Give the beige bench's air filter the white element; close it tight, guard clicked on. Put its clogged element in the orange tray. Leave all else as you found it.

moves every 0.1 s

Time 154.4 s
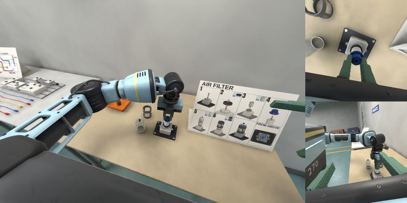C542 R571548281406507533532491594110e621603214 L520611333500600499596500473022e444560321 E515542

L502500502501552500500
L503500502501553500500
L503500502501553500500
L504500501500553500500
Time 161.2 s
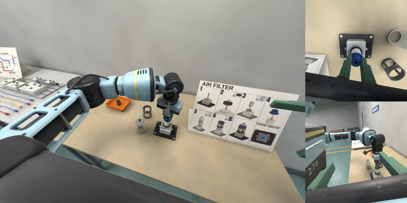C542 R571548281406507533532491594110e621603214 L519611333500600499418500558022e444555322 E515542

L503500501501524500500
hold
hold
L501500500500500500500
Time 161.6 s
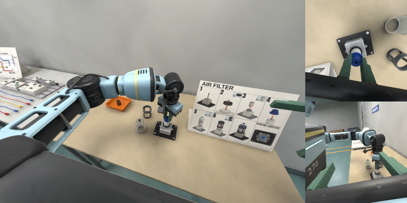C542 R571548281406507533532491594110e621603213 L519611333499600499431500573022e444555322 E515542

hold
hold
hold
L500500500
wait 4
L500500500500500500519
hold
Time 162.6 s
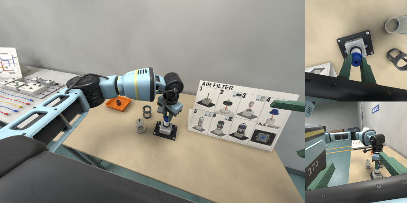C542 R571548281406507533532491594110e621603213 L519611333499600499431500573026e443555322 E515542

hold
hold
L501496500500499500534
L502488501501497499500
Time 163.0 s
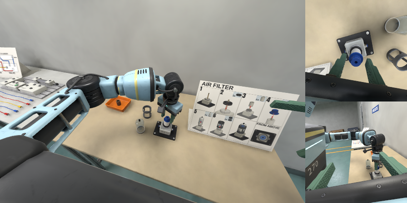C542 R571549281406507533532491594110e621603213 L519610333499600499431500572055e444554322 E515542

L500482501501487499500
L492482500500469500500
L484487500500455500500
L478493501500450500500
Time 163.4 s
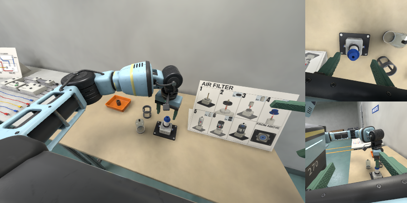C542 R571549281406507533532491594110e621603213 L516603333500600500408500538075e440551322 E515542

L476498501500449500500
L476502500500448500500
L476503500500448499500
L476504500500448499500
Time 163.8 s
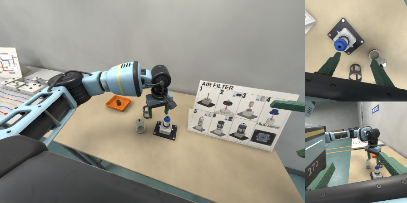C542 R571549281406507533532491594110e621603213 L506603334500600500407500462075e429552322 E515542

L476505500499448500500
L477506500499448500500e478501496
L477506501500448500500
L477507501500448500500
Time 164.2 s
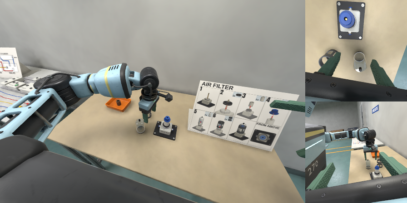C542 R571549281406507533532491594110e621603213 L495606334500600500462500408075e420554321 E515542

L476508500500448500500
L476507500500448500500
L478507501500451500500
L482507500500459500500
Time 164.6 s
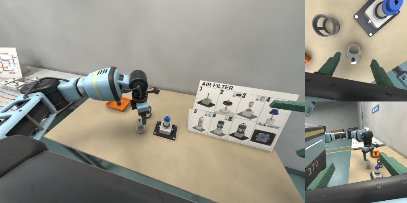C542 R571549281406507533532491594110e621603213 L485609334500600500537500407075e410557318 E515542

L488504500500472500500
L495502500500487500500
hold
hold
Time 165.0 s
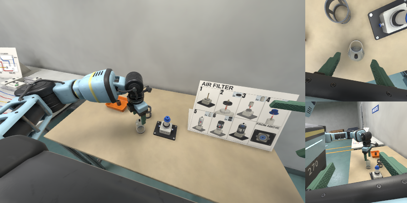C542 R571549281406507533532491594110e621603213 L482610334500600500560500420075e407558317 E515542

L500500500500500500500
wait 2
L500510500500500500492e500501500
L499521500
L499528500
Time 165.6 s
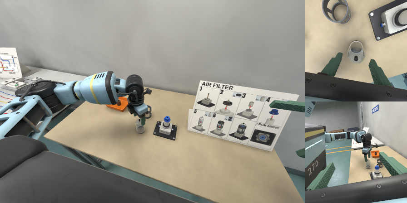C542 R571549281406507533532491594110e621603213 L482615334500600500560500420067e407559316 E515542

L500531500
L500532500
L500529500
L500522500
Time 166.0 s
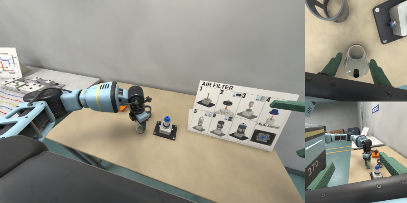C542 R571549281406507533532491594110e621603213 L482628334500600500560500420067e408565316 E515542

L500515500
L500507500
hold
hold
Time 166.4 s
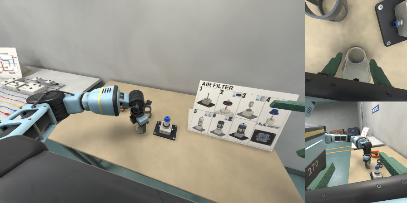C542 R571549281406507533532491594110e621603213 L482632334500600500560500420067e408567315 E515542

hold
L500500500500500500460
L500500500500500500460
L500500500500500500460
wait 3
L500500500500500500460
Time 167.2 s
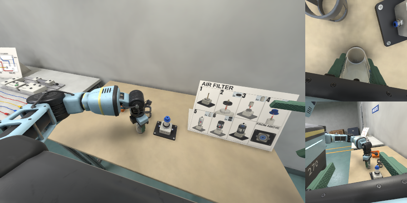C542 R571549281406507533532491594110e621603213 L482632334500600500560500420051e408567315 E515542

L500500500500500500490
L500494500500498500490
L500484500500493500490
L502472500500481500500
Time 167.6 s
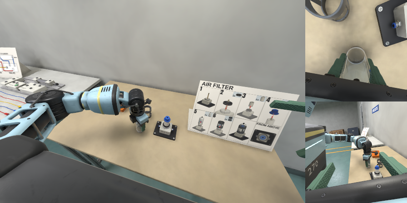C542 R571549281406507533532491594110e621603213 L482629334500600500564500423051e408566315 E515542

L505463500500466500500e503484505
L510457500500457500500e509482507
L517456499500453500500e516483508
L525459500500451500500e524484509
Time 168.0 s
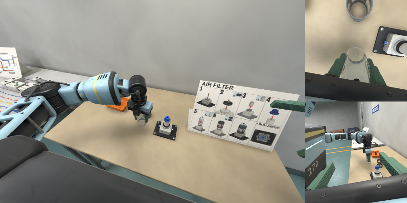C542 R571548281406507533532491594110e621603213 L486611334500600500596500472051e411559318 E515542

L531464500499450500500
L537471499499450500500
L541477499500450500500
L544484500500451500500
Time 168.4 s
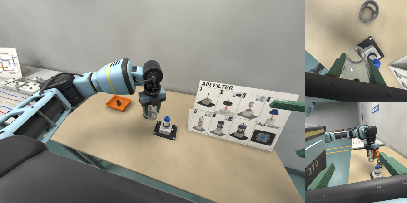C542 R571549281406507533532491594110e621603213 L502598334499600499589501545051e427554322 E515542

L545490500500452500500
L539498499501458500500
L528504500501468500500
L516505500500480499500
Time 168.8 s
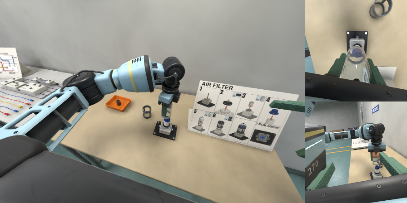C542 R571549281406507533532491594110e620603213 L518597333499600499546501589051e443553322 E515542

L506503500
hold
L500500500501500500500
L500500500
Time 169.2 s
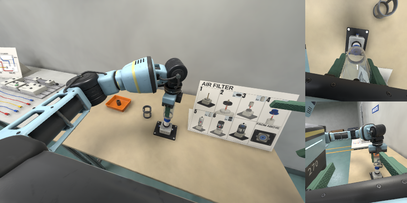C542 R571549281406507533532491594110e621603213 L520597333500600499540501592051e445553322 E515542

hold
L499504500499493500500
L499511501499481500500
L499519501500480500500
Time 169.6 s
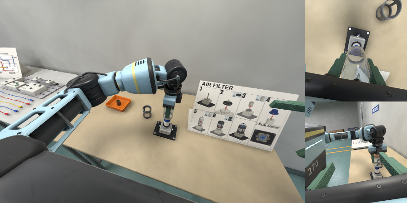C542 R571549281406507533532491594110e621603213 L520599334500600499532501595051e445555322 E515542

L500525500500489500500
L500528500500496500500
L500529500
L500524500
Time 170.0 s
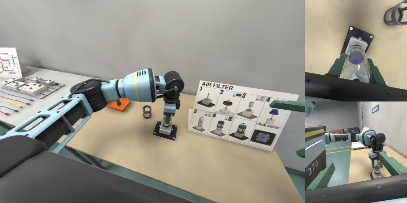C542 R571549281406507533532491594110e621603213 L520611334499600499516501599051e444561321 E515542

L500518500
L500511500
L500505500
hold
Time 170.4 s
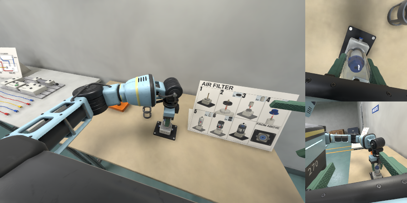C542 R571549281406507533532491594110e621603213 L520617334500600499517501599051e444563321 E515542

hold
L500500500
hold
L500501500
L500502500
L500503500
L500504500
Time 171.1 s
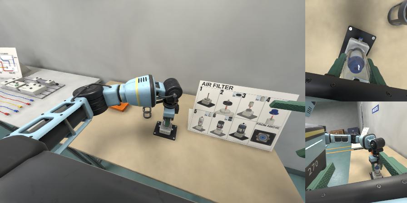C542 R571549281406507533532491594110e621603213 L520618334500600499517501599051e444564321 E515542

L500504500
L500504500
L500504500500500500500
hold
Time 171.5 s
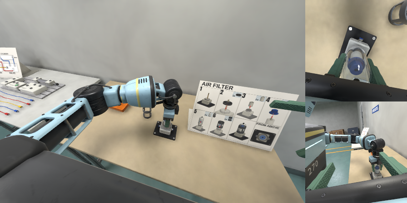C542 R571549281406507533532491594110e621603214 L520619334500600499517501599051e444564321 E515542

L500500500
hold
hold
hold
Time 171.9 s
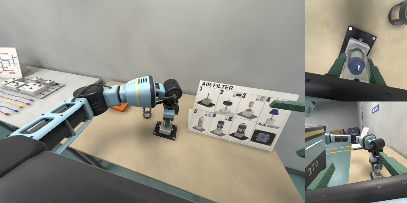C542 R571549281406507533532491594110e621603213 L520618333500600499517501599051e444564321 E515542

hold
hold
L501500500500523500500
L501500500500546500500
L501500500500554500500
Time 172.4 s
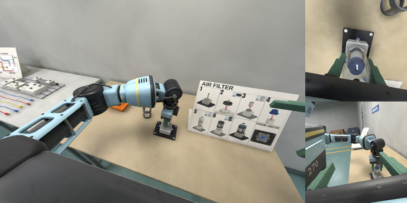C542 R571549281406507533532491594110e621603213 L520618333500600499548501588051e444564321 E515542

L501500501500555500500
L501500501500555500500
L501500501500555500500
L501500501500555500500
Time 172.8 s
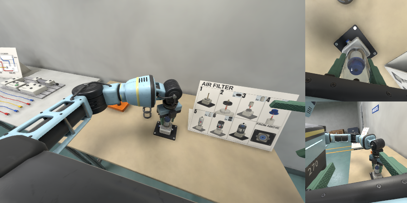C542 R571549281406507533532491594110e621603214 L520619333500600499597500523051e444562321 E515542

L501500501500555500500
L501500501500555500500
L501500501500555500500
L502500501500555500500
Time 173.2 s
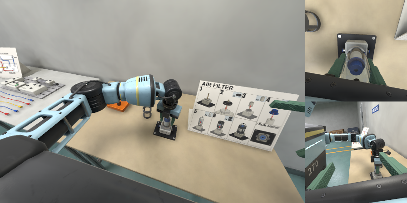C542 R571549281406507533532491594110e621603214 L520619333500600499583500444051e444560321 E515542

L502500501500555500500
L502500501500555500500
L502500501500555500500
L502500500500556500500
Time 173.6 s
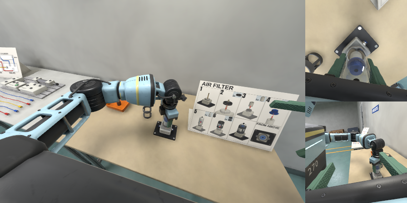C542 R571549281406507533532491594110e621603213 L519619334500600499515499401051e444559322 E515542

L502500500500555500500
L502500500500555500500
L502500500500555501500
L502500500500555501500
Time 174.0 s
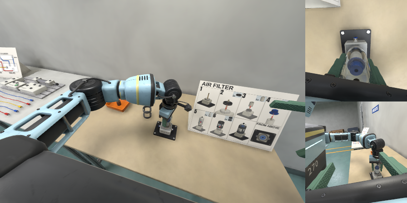C542 R571549281406507533532491594110e621603213 L519619334500600499437499422051e444558322 E515542

L502500500500555501500
L502500500500555500500
L502500500500556500500
L501500500500556500500
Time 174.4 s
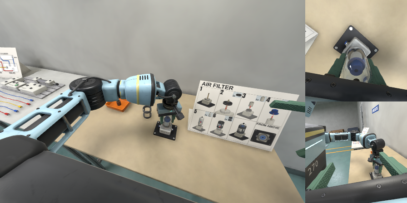C542 R571549281406507533532491594110e621603213 L520619334500600499400500495051e444557322 E515542

L501500500500555500500
L501500500500555500500
L501500500501555500500
L501500500501555500500
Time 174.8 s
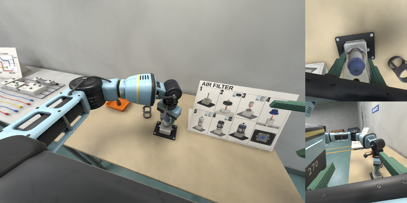C542 R571549281406507533532491594110e621603213 L520619334500600499429500570051e444556322 E515542

L501500500500551500500
L501500500501532500500
hold
L501500500501502500500
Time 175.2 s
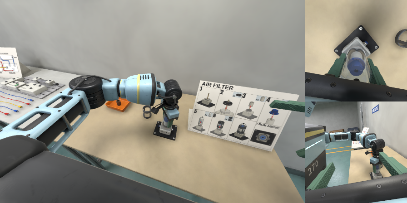C542 R571549281406507533532491594110e621603213 L520619333500600499470501596051e444556322 E515542

hold
hold
L501500500500499500514
L501500500500499500509
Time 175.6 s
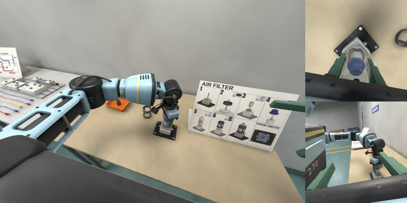C542 R571549281406507533532491594110e621603213 L520619333500600499471501596051e445556322 E515542

hold
hold
L499501501501496500500
L499501500500477500500
